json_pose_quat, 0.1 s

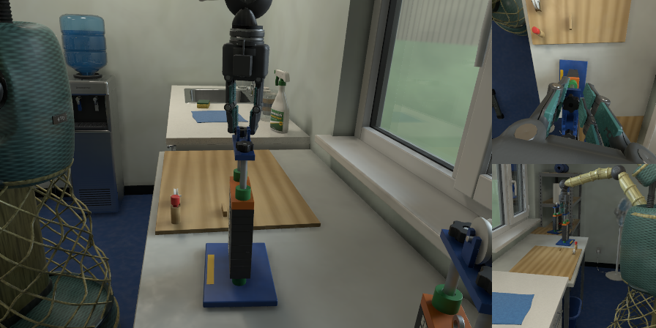R 884 -283 317, 0 0 -100, 99 11 0, 28. Base. Camera 1065 -972 494, -23 91 -35, 97 26 4
{"arm": {"position": [0.884, -0.283, 0.317], "rotation": [0.001, 0.668, 0.744, -0.001], "gripper": 0.028}, "base": [0.000, 0.000, 0.000]}

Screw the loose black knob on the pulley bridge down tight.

{"arm": {"position": [0.892, -0.284, 0.316], "rotation": [0.002, 0.835, 0.550, 0.003], "gripper": 0.023}}
